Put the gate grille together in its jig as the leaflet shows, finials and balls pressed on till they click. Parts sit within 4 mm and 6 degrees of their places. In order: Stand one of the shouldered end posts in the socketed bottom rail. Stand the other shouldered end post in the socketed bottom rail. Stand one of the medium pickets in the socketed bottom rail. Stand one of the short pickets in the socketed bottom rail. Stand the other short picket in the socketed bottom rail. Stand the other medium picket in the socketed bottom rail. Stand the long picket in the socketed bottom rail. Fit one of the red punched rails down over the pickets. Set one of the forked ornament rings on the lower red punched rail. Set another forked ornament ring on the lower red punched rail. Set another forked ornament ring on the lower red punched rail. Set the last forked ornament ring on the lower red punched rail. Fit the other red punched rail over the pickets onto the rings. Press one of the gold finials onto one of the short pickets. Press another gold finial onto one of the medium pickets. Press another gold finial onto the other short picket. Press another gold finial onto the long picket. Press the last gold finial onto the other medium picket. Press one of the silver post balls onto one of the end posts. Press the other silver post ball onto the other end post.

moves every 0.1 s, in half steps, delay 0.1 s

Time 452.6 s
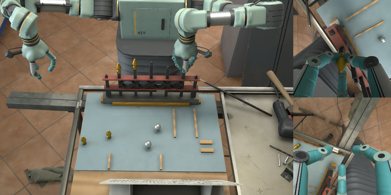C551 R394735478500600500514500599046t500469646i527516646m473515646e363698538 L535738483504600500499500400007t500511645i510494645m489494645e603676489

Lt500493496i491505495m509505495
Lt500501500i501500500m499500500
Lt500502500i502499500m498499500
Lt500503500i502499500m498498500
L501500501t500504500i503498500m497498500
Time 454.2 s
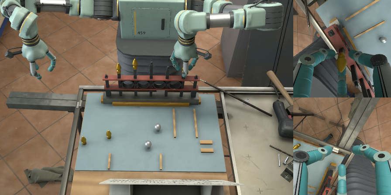C551 R396736477500600500514500599043t500471646i526515646m475514646e364698535 L535738483504600500499501400032t500524647i521488647m479488646e603676489

R596548442500494500500t500504500i497498500m504498500e534488414 L511436497t500504500i503498500m497498500e504464528
R608556435500494500500i497498500 L526432486t500507500i506497500m494497500
R614558432500494500500t500499500i500499500m501500500 L546438475499502501500t500507500
R615558430500494500500t500505498i492495497m508496497 L571458460m496498500
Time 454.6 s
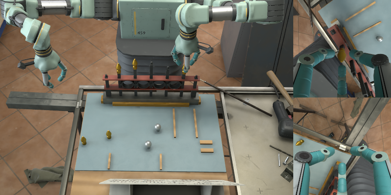C551 R410744468500600500511500599035t500475646i523513646m479512646e369696521 L537729482504600500499500400040t500528647i524486647m476486646e605671494

R617558429499494499500t500501500i498499500m500500501 L592478446500504503500
R617560429499494499500t500505499i494497498m506496498 L606496437
R617560429499494499500t500510497i489494495m512493495 L611502432500504503500
R617560429499494499500t500500501i499499500m501499499 L613504430499504501500
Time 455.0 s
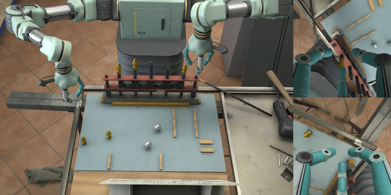C551 R428754456500600501508499600026t500478645i518510645m483510645e380698504 L550725473502600501497501400046t500531647i527485647m473485646e615674501

R615560430497494500500t500496502i504503503m494503502 L614504432499504501500
R614560432497494500500 L613506433
R610558433497494500500 L613506433499504501500
R597550441499494499500 L610506433
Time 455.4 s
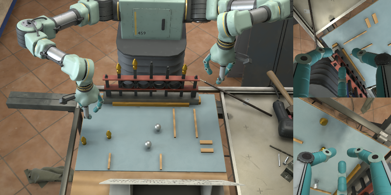C551 R446764444499600500504500600030t500476647i519512646m480511646e395703488 L568727461500600501495501400046t500531647i527485647m473485646e623678506

R579542451i501500500 L606504435500504500500
R550526470 L592504443499504499500
L575502455499504499500
R506502497 L546500475
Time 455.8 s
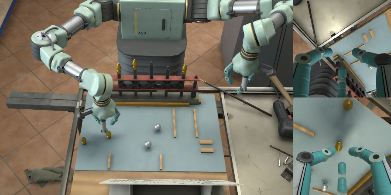C551 R459771436500600500502500600032t500476647i520512647m479512646e405706481 L585728450499600501493501400046t500531647i527485647m473485646e625681508

hold
L504496498
hold
hold
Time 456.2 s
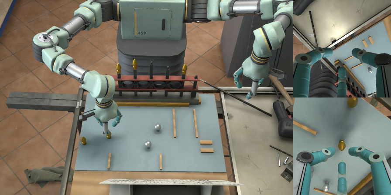C551 R459771436500600500502500600032t500476647i520512647m479512646e405706481 L590728448500600500492500400046t500531647i527485647m473485646e626681508

hold
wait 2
R494498503 L494496503
hold
hold
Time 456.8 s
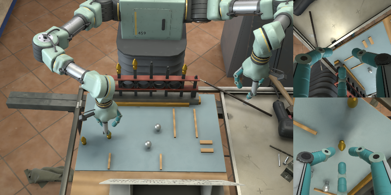C551 R459771436500600500502500600032t500476647i521512647m479512646e404707481 L589728448500600500492500400046t500531647i527485647m473485646e625681508

L496498502
hold
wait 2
R497506503500498500500
R497518503
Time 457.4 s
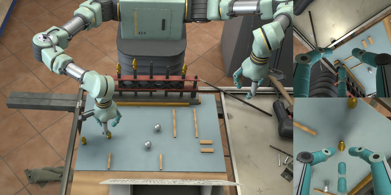C551 R459771436500600500502500600032t500476647i521512647m479512646e404707481 L589728448500600500492500400046t500531647i527485647m473485646e625681508

R496530504
R496538504
R497538503
R497538503
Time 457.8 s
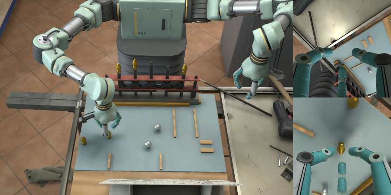C551 R459776436500600500501500600032t500476647i521512647m479512646e404710481 L589728448500600500492500400046t500531647i527485647m473485646e625681508

R499534504
R500532503
R499526501
R499522501t500505500i496498500m503498500
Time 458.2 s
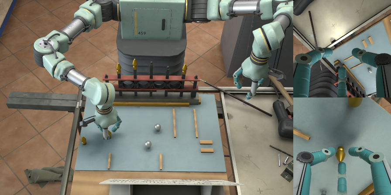C551 R459782436500600500501500600032t500476647i521512647m479512646e404713480 L589728448500600500492500400046t500531647i527485647m473485646e625681508

R499514501i495497500m504498500
R499508501t500505500
Rt500505500i495497500m504498500
Rt500505500i495497500m504498500
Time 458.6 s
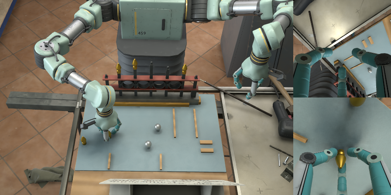C551 R459784436500600500501500600023t500481647i516509647m483510646e404715480 L589728448500600500492500400046t500531647i527485647m473485646e625681508

Rt500505500i495497500m504498500
R499498504t500505500i495497500m504498500
Rt500505500i495497500m504498500
Rt500501500i495497500m502499500
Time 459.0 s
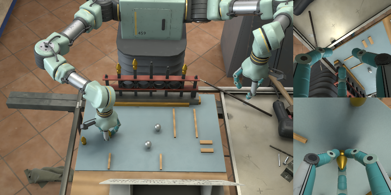C551 R459785436500600500501500600013t500486647i511507647m486508647e404715480 L589728448500600500492500400046t500531647i527485647m473485646e625681508

R497492503t500510495i487493492m512493493
R497480503t500520488i476486481m524486483
R500458503t500527481i468482470m532481473
R500434503t500526482i470483472
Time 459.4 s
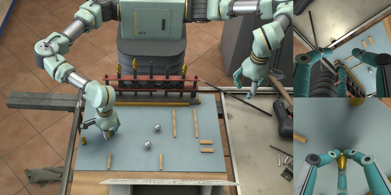C551 R458783436500600500501500600008t500488646i509505646m488507646e404714480 L589728448500600500492500400046t500531647i527485647m473485646e625681508

R507412510t500525483i470483473m530482475
R518400519t500524484i471483474
R535394536
R551396551
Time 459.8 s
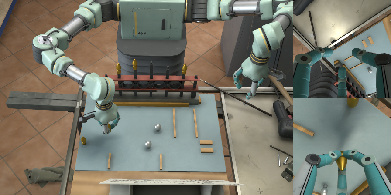C551 R460770437500600500501500600007t500489645i508505646m488507646e405705481 L589728448500600500492500400046t500531647i527485647m473485646e625681508

R563402565
R570404571
R572406576
R573408577
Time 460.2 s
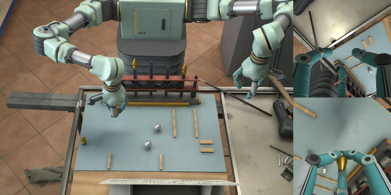C551 R470755447500600500501500600007t500489645i508505646m488507645e409695481 L589728448500600500492500400046t500531647i527485647m473485646e625681508

R573410580
R572412581
R570412586
R569414587
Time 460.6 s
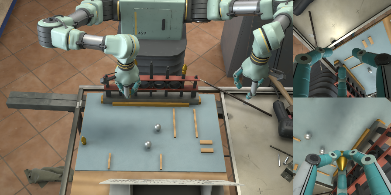C551 R482740459500600499501501600007t500489645i508505646m488507645e416686481 L589728448500600500492500400046t500531647i527485647m473485646e625681507

R568414589
R566414590
R563420587
R559430580
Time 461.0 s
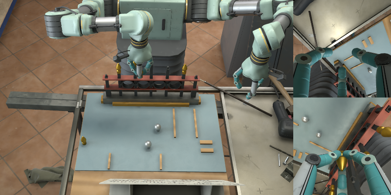C551 R493727473500600499501501600007t500489645i508505646m488507645e426677482 L589728448500600500492500400046t500531647i527485647m473485646e625681507

R547448567
R534468549 L497496503
R519486529
R508496515
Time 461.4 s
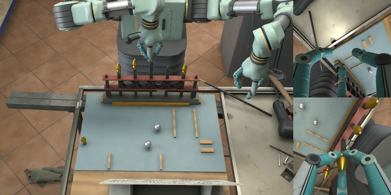C551 R501719483500600499501501600007t500489645i508505646m488507645e433672483 L589728448500600500492500400046t500531647i527485647m473485646e625681507

hold
hold
hold
R497504503
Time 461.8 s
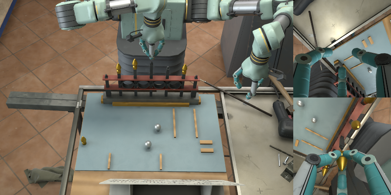C551 R502719484500600500501500600007t500489645i508505646m488507645e433672483 L589728448500600500492500400046t500531647i527485647m473485646e625681507

R497510503501500501500
R496516502
R494520500
R494522500
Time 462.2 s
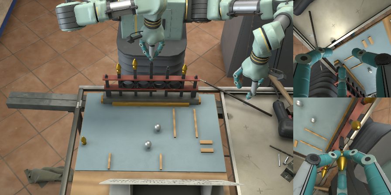C551 R502721484499600501501499600007t500489645i508505646m488507645e433673482 L589728448500600500492500400046t500531647i527485647m473485646e625681507

R496522502
R497520503
R497518503
R497516503
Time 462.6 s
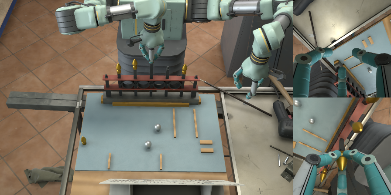C551 R502725484499600501501499600007t500489645i508505646m488507645e433676481 L589728448500600500492500400046t500531647i527485647m473485646e625681507

R497516503
R497516503
R497518503
hold
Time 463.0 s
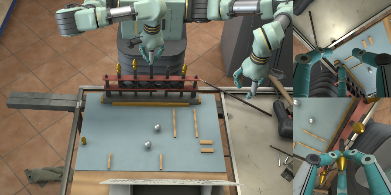C551 R502727484499600500501500600007t500489645i508505646m488507645e432677480 L589728448500600500492500400046t500531647i527485647m473485646e625681507

Rt499523485
R497506500t500524484m530483476
R496496502
R497486503
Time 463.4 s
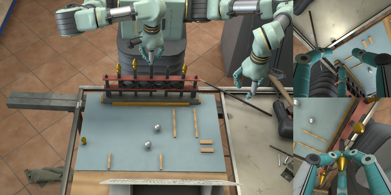C551 R502727483499600500501500600007t500489645i508505645m488507645e432677480 L589728448500600500492500400046t500531647i527485647m473485646e625681507

R497480503
R499478504
hold
hold
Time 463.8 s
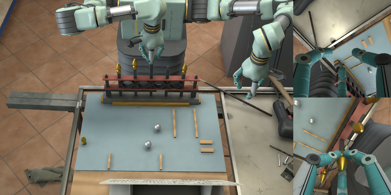C551 R502725483499600501501499600007t500489645i508505645m488507645e433675481 L589728448500600500492500400046t500531647i527485647m473485646e625681507

hold
hold
hold
R497500503
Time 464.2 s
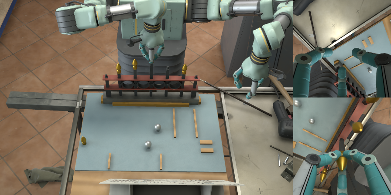C551 R502724483499600501501499600007t500489645i508505645m488507645e433675481 L589728448500600500492500400046t500531647i527485647m473485646e625681507

R497506503
R497510503
R497512503t500519489i476486482m524486483
Rt500507497i491495495m509495496
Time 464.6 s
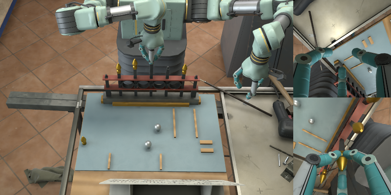C551 R502726483499600501501499600007t500489645i508505646m488507645e433676481 L589728448500600500492500400046t500531647i527485647m473485646e625681507

Rt500499500i501500500m499500500
Rt500498500i501501500m498501500
Rt500497499i502501499m498501499
Rt500497499i503502499m497502499
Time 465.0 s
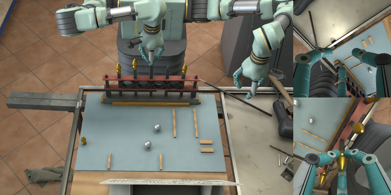C551 R502726484499600500501500600013t500486646i511506646m486508646e433677481 L589728448500600500492500400046t500531647i527485647m473485646e625681507

Rt500490500i511506500m492505500
hold
Rt500493501i508504501m496502501
Ri503502501
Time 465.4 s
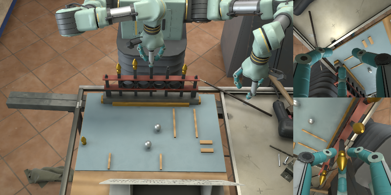C551 R502727484499600501501499600031t500477646i520511646m479513646e433677481 L589728448500600500492500400046t500531647i527485647m473485646e625681507

hold
hold
R497484503
R499468501
R497442497
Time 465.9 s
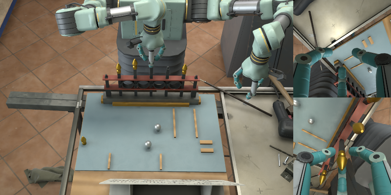C551 R502725483499600501501499600032t500476646i521512647m479512646e433676481 L589728448500600500492500400046t500531647i527485647m473485646e625681507

R498426487
R495428462
R490446435
R475482413
